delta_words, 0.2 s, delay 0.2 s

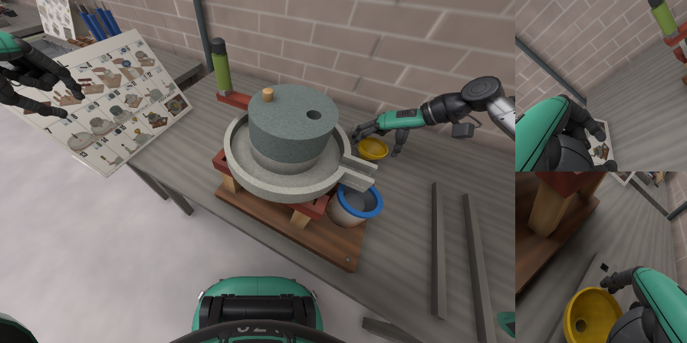R 360 395 365, 0 100 0, -87 0 50, 96, tips 15 -12 123, 24 106 124, 7 106 125, -9 40 66, -21 39 59. L -330 176 267, 11 97 23, -41 26 -88, 13, tips 15 -27 124, 15 -68 125, 7 -43 74, -10 -40 66, -22 -39 59. Base. Head 0 42. Camera 471, 0 82 57, 100 0 0

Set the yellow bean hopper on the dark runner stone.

R right 0 close 9t500511502i500494501m500495500r500500500l500500499 L right 0 open 1t500500500i500500500m500500500r500500500l500500499 B500500500 E501500
